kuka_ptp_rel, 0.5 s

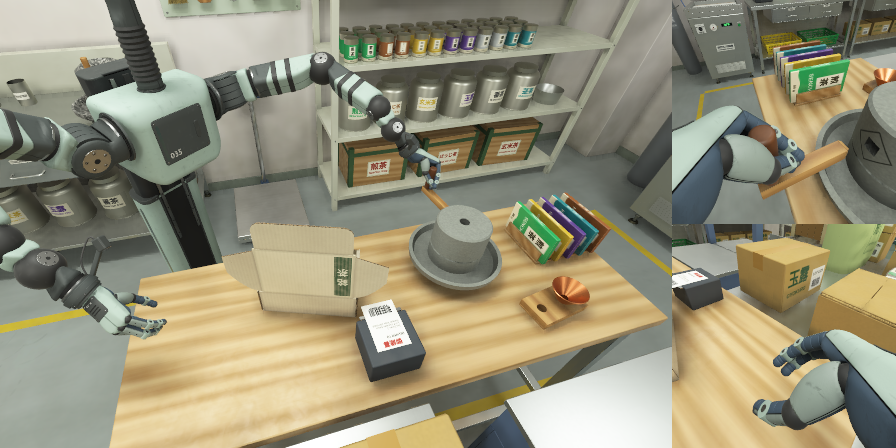R joints 170 46 -38 127 -20 0 -16, 426 -340 155, 17 62 -76, 92 -37 -9, 38, tips 13 14 104, 20 65 106, 6 65 106, -9 34 55. L joints 109 47 49 68 28 7 9, 704 388 154, 52 -46 -72, -57 -82 11, 0, tips 12 -39 103, 19 -39 104, 4 -38 104, -8 -37 47. Torso joints 709. Base. Camera 931 -432 747, -42 60 -68, 82 58 0

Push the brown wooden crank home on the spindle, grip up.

R: PTP_REL {A1 0.05, A2 -0.01, A3 -0.05, A4 0.04, A5 -0.01, A6 0.00, A7 -0.02}
R: GRIP(38.5)
L: PTP_REL {A1 -0.66, A2 -0.45, A3 -1.07, A4 -4.00, A5 -5.85, A6 -7.71, A7 -7.39}
L: SET_index({index_x -0.1, index_y 0.9, index_z -0.8})
